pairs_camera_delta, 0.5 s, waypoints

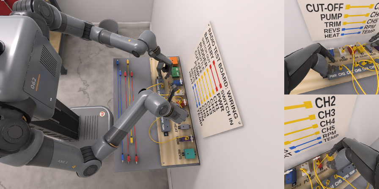R 181 69 772, 19 -17 97, 73 68 -2, 8, tips 17 29 123, 25 63 125, 6 44 75, -13 41 67. L 118 -101 871, -5 83 55, -97 10 -24, 1, tips 17 -34 123, 25 -59 124, 6 -44 74, -13 -40 66. Base. Camera 850, 5 -38 -92

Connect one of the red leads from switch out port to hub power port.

R: position x=-79 y=+72 z=-66 rotation rx=-27.5 ry=-9.3 rz=-9.1 grip=+1 thumb thumb_x=+0 thumb_y=+0 thumb_z=+0 index index_x=+0 index_y=+0 index_z=+0 middle middle_x=+0 middle_y=+0 middle_z=+0 ring ring_x=+0 ring_y=+0 ring_z=+0 | L: position x=-62 y=-46 z=-37 rotation rx=+28.6 ry=+0.0 rz=+1.2 grip=+6 thumb thumb_x=+0 thumb_y=+5 thumb_z=+1 index index_x=+1 index_y=-4 index_z=+1 middle middle_x=+0 middle_y=+0 middle_z=+1 ring ring_x=+0 ring_y=-1 ring_z=+1 | base forward=+0 left=+0 turn_left=+0.0
